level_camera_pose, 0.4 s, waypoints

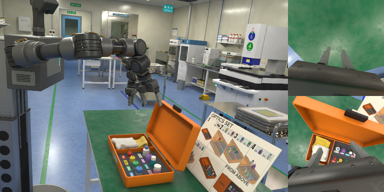R 68 315 1123, 36 92 15, 72 -17 -67, 89. L -56 474 1623, 0 100 0, -32 0 -95, 35. Base. Camera 607, 2 25 97, 100 -9 0
R517579531536592515572483433089 L486619656500600500468500405035 B500500500

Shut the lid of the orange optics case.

R529576530545588518554489417096
